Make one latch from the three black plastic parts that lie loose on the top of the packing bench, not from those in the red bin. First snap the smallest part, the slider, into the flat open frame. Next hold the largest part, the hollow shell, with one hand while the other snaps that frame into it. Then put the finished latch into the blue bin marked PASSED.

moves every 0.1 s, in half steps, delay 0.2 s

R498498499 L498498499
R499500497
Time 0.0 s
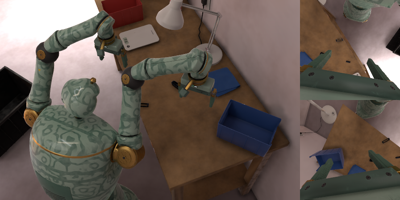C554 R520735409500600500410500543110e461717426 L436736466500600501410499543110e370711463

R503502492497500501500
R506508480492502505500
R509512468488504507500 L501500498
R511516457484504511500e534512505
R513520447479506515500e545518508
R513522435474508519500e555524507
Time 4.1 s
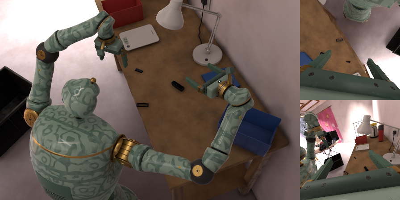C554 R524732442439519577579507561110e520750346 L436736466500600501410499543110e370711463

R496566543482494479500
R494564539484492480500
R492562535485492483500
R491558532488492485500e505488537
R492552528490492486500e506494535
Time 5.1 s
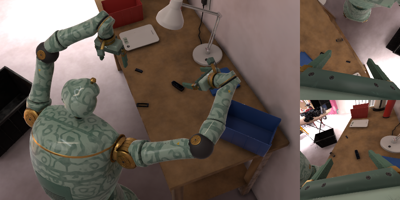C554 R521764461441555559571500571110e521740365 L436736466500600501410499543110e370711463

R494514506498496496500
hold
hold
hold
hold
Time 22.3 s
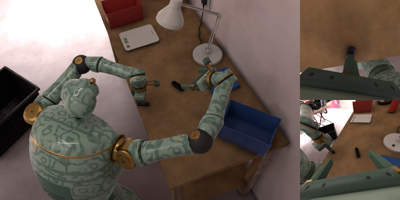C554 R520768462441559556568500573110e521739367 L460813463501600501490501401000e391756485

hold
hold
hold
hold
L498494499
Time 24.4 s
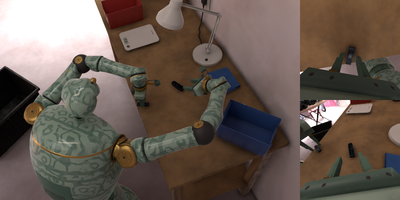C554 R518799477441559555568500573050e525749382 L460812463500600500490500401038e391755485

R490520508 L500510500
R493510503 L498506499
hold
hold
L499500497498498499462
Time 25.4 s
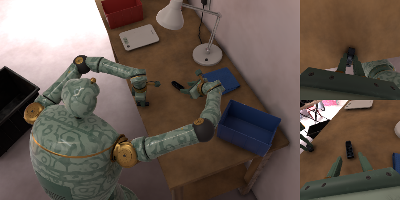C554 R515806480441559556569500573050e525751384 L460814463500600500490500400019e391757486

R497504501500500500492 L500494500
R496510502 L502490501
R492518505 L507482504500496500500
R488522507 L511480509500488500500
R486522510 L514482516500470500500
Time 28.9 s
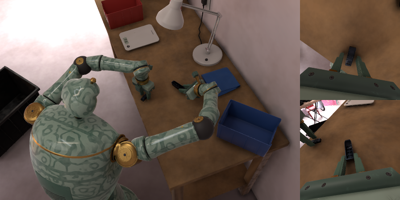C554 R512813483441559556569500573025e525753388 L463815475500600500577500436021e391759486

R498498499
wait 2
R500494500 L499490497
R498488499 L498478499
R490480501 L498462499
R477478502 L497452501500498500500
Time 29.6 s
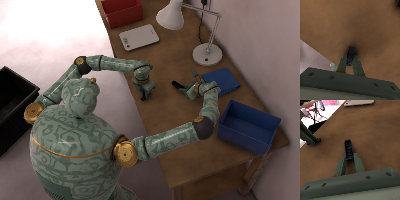C554 R512812483441559556569500573025e525753388 L463813475500600500577500436019e391758486

R455486507 L498460503500480500500
R434494510 L497474508500462500500
R424500511 L498486511500450500500
R424500511 L496490509500444500500
R424498511 L496494509500444500500
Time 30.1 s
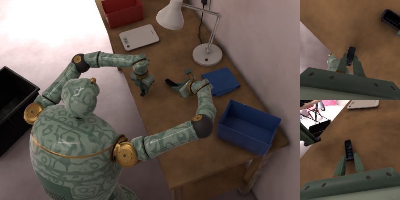C554 R499809485441559555569500573025e524749388 L462804477500600500590500456019e391753485

R423498512 L496496509500444500500
R423500512 L498496511500444500500
R424500511 L498498511500442500500
R438504508 L496498509500442500500
R454508506 L496498509500444500500
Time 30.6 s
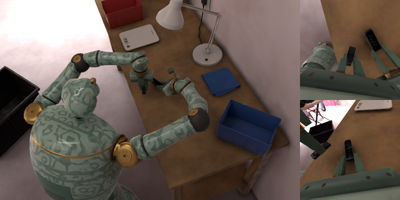C554 R479809488441559555569500573025e521745394 L462803480500600500600500508019e390754486

R475512503 L496498509500444500500
R490514501 L498498511500444500500
R498510499 L496498509499446502500
R501506498 L496500509499450502500
L497500508500462500500
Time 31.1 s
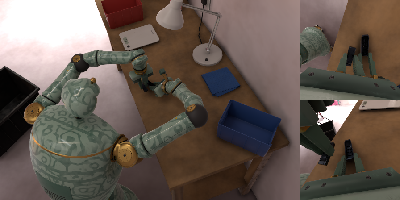C554 R472812489441559555569500573025e520746398 L461803483500600500583500556019e389755487

L498498503500476500500
L499498502500488500500
L500498500
hold
hold
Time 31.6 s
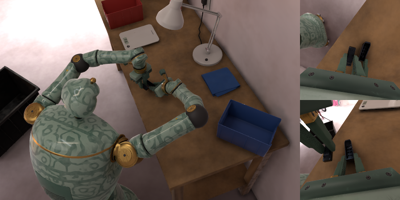C554 R472812489441558556569500573025e521746398 L461803484500600500569500572019e389756487

L502498504500500496500
L507498512499500490500e490516512
L514498523499500480500
L519496534497500472500
L523494538497502467500
L523498538496502466500
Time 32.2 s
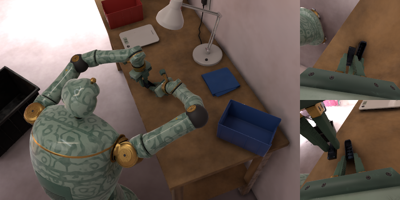C554 R472812489441558556569500573025e521746397 L464803489514599498569492572019e385760491

L518504528497502475500
L509510515500500486500
L504516505
L501518503499500497500
L500514500
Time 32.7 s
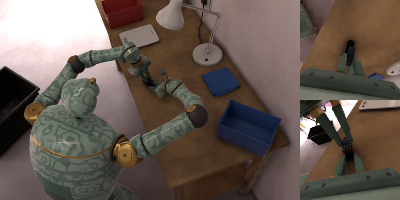C554 R472812489441558556569500573025e521746397 L468805495532595497567480572019e379768496

L498508499
hold
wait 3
L500500500
L500502500
L500504500
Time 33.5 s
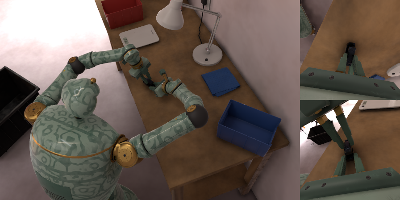C554 R472812489441559556569500573025e521746397 L467807495532595496567480572019e379769496

hold
L501502498
L501502498
L498502499
L498504499
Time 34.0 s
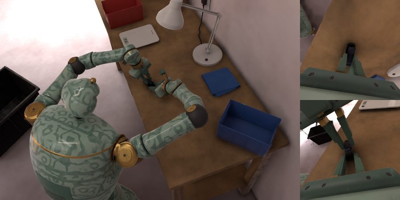C554 R472812489441559556569500573025e521746397 L468808495532595496567480572019e379770496

hold
R500498500 L500498500
hold
hold
hold
hold
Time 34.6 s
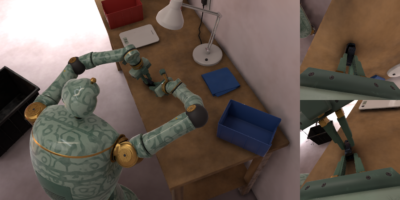C554 R472812489441559555569500573025e520746398 L468808495532595496567480572019e379770496

L498500499
hold
L496500500
L491500499
L491500499501500503500
L492500497498500506500
L494500498495500511500
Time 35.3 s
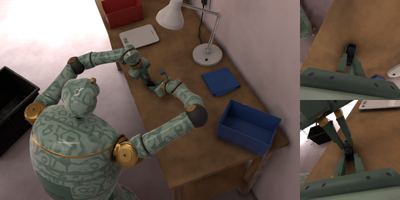C554 R472812489441559555569500573025e520746398 L466808495532595496567480572019e378770497

L496502500491502513500
L497504501488502519500
L499504502489502521500
L501504503494500520500
L501504503502500515500
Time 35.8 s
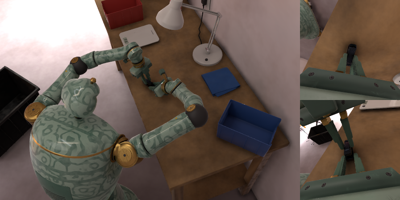C554 R472812489441559555568500573025e520746398 L466809495519597487570495571019e385767493

L501506503507500514500
L499506502511500512500
L500506500513500513500
L499504502513500513500
L500502500513500513500
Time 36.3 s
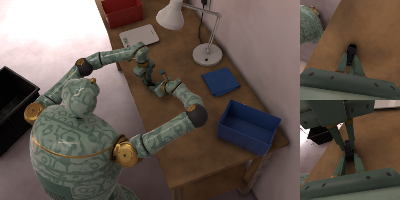C554 R472812490441559555569500573025e520746398 L467810495507600493570500571019e392763486

L500502500511500509500
hold
R499500497 L498498499
L498498499
hold
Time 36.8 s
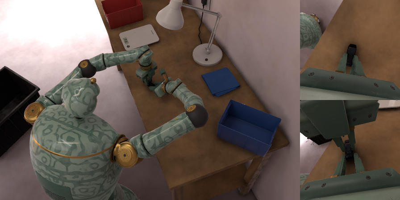C554 R472812489441559556569500573025e520746398 L467811495500600500570500571019e396762483

L498498499502500501510
L498498499502500501508
hold
hold
hold
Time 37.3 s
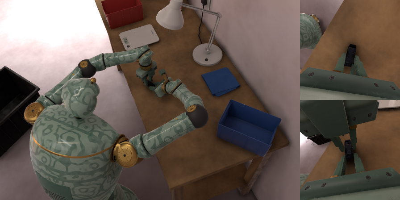C554 R472812489441558556569500573025e521746397 L467811495500600501570500571027e396762483

L501494498
L501490498
hold
L498496499
L498498499500500500473
hold
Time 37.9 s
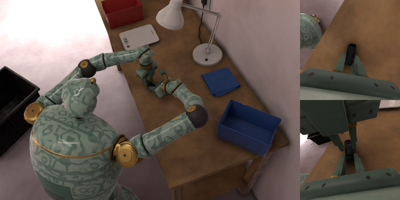C554 R472812489441558556569500573025e521746397 L467809495500600501570500571027e396761482

hold
hold
hold
L500502500
L500508500
L498510499
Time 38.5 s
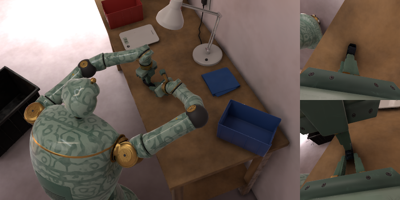C554 R472812489441558556569500573025e521746397 L467810495500600501570500571000e396761482

L498510499
L498510499
L500516500
L500520500
L500522500
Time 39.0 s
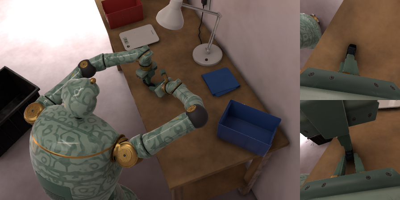C554 R472812489441558556569500572025e521746397 L467811495500600501570500571000e396762483

L500526500
L500530500
R502502501500500500500 L502502501500500500500
L500502500499500502500
L500502500
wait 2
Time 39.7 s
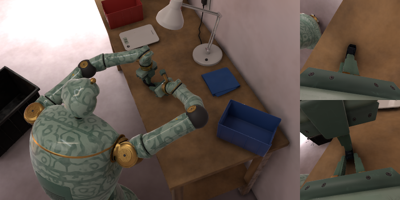C554 R472812489441558556569500572025e521746397 L467811495500600501570500571000e397762482

hold
L498496499
L498492499
L498492499
hold
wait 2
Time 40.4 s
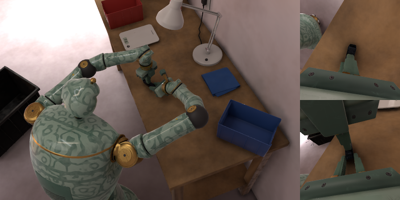C554 R472812489441558556569500572025e521746397 L467810495500600501570500571000e396761482

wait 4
L496486502
L488472504500500500540
L468456506
L445446508
L423450510
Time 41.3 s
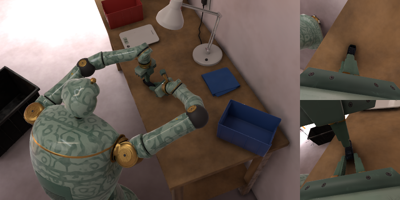C554 R472812489441558556569500572025e521746397 L464805496500600501570500571028e393758484

R500498500 L409456508
R502488497498502499500 L403460507
R510470492496506495500 L409464506
R526450486493512493500 L431472503
R546436480489520488500 L457482501
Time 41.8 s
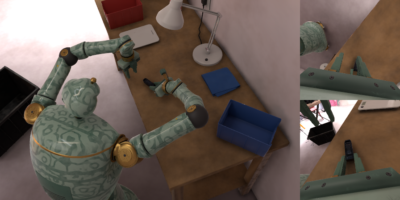C554 R473810489443560556570501571025e520743396 L441793498500600501570499571040e370750496

R572438470484530488500 L481492500
R589444465481536485500e456422450
R598450463478540486500e458436454 L498500499
R596456464478542486500e461450461
R593458462480546490500e466460464
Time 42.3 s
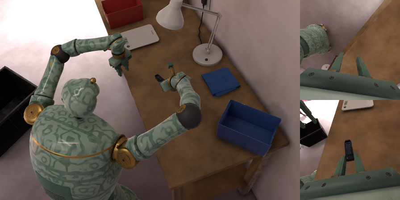C554 R492795481465573559587501550025e510724384 L436791499500600500570500571040e365749497

R589458462483548494500e469468466
R585458460486552496500e473474468
R583460460488556497500e476478470
R580460461489556498500e476478475
R576462459491556499500e475480484
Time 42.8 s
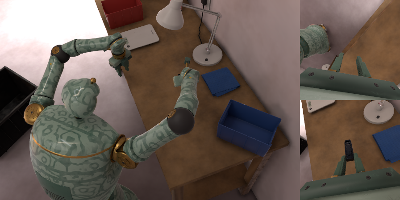C554 R515785471495583556600501507025e503716374 L436791499500600500570500571040e365749497

R575464458493558500500e476482489
R575464458492556502500e483486494
R571466455492556502500e487490499
R570468454492556502500e492494502
R566474452492556505500e498500503
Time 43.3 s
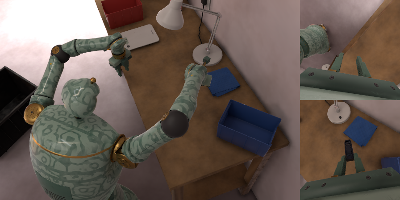C554 R535776461520587545590501457025e498712370 L436791499500600500570500571040e365749497

R564478448492556505500e505502503
R563484446496558502500e508506498
R562486447501558498500e509506494
R559492445502556497500e510510492
R558494442500556496500e513510494
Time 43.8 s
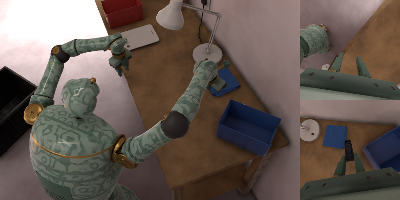C554 R553771447536590526557501418025e499713369 L436791499500600500570500571040e365749497

R556498439500556496500e517514496
R554500437500558496500e518516497
R554504437500558496500e521518501
R553504439500558496500e523520505
R550504437499556494500e523522508
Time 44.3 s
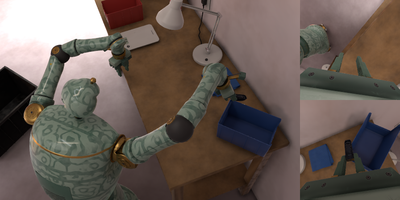C554 R568771432547588505509501400025e504717368 L436791499500600500570500571040e365749497

R550504437499556494500e526524512
R548504440498554496500e524522518
R543502444498550496500
R531502458499538497500
R519500474499524497500
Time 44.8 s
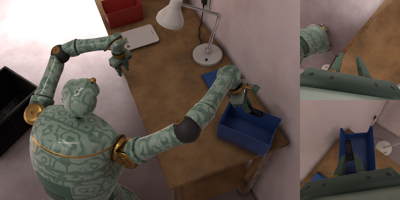C554 R581772416546587480460500408025e509722371 L436791499500600500570500571040e365749497

R509500487498512499500
hold
hold
hold
R499510497
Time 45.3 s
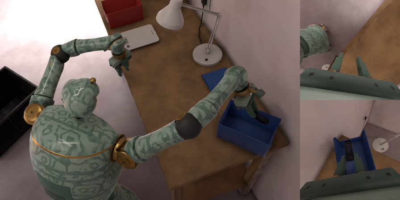C554 R584773412544586474449499414025e510723374 L436791499499600500570500571040e365749497

R499524494
R498546492
R498562489
R500572488
R502570489
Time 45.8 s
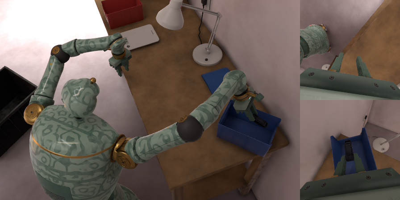C554 R584782411544586474450500414025e512726371 L436791499500600500570500571040e365749497

R504568493
R506564494
R506562494500498500500
R506556494
R505540496e515526495
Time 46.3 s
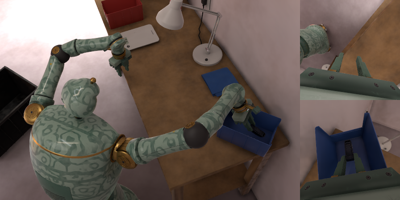C554 R585800409544586474450499413025e517733369 L436791499500600500570500571040e365749497

R501526498
R501512498
hold
hold
hold
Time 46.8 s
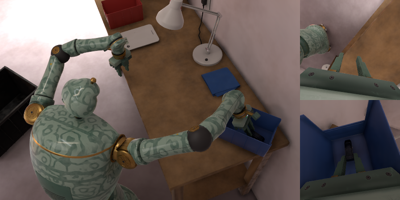C554 R586807409544586474450500413025e519737368 L436791499500600500570500571040e365749497

R498498499
R498500499
R498504499
R498508499
R500508500
R500508500
R499508497
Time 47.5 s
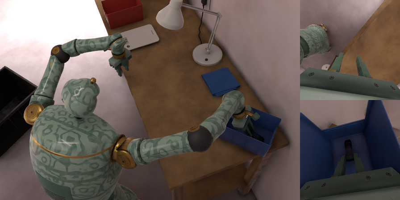C554 R586808409544586474450500413025e520737368 L436791499499600500570500571040e365749497

R499508497
R500508500
R498498499
hold
hold
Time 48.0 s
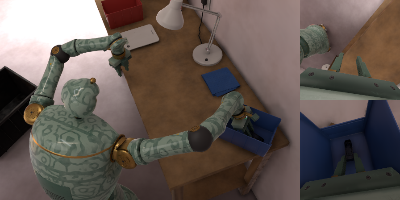C554 R586810409544586474450499413025e520738369 L436791499500600500570500571040e365749497

hold
R500498500
hold
R500498500500500500516
hold
hold
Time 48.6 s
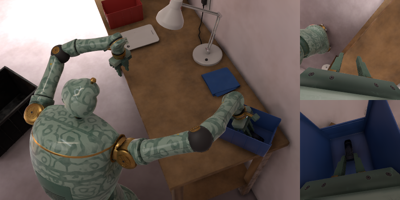C554 R586810409544586474450500413026e520738368 L436791499499600500570500571040e365749497

hold
hold
R498490499501500498500
R496478500
R493460500
R492444502
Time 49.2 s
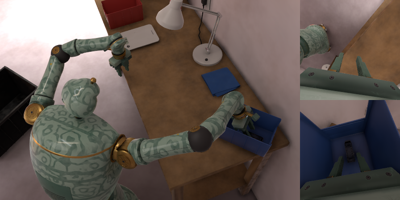C554 R585808409544586475450500413041e520737368 L436791499499600500570500571040e365749497

R491432503
R491426503
R492422505
R494420506
R495416508500502500500
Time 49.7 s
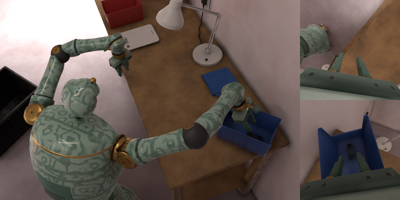C554 R584790410545586475450500413041e514729368 L436791499499600500570500571040e365749497

R490414508
R472432499e479474496
R457454489e483484470
R456474486500502500500e487490468
R469488489
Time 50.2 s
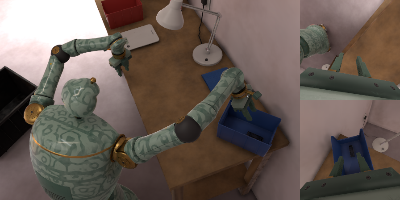C554 R578772411544586474450500413041e509722368 L436791499499600500570500571040e365749497

R484496495
hold
hold
hold
hold
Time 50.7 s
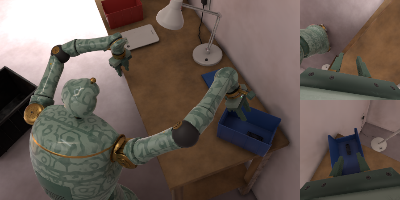C554 R574770409544586474449500414041e507721365 L436791499499600500570500571040e365749497

hold
hold
hold
hold
hold
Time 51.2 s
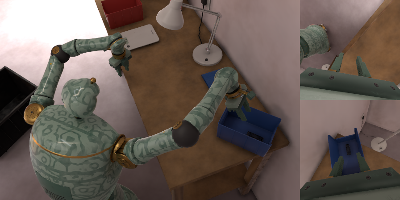C554 R574770409544586474449500414041e507721365 L436791499499600500570500571040e365749497

done
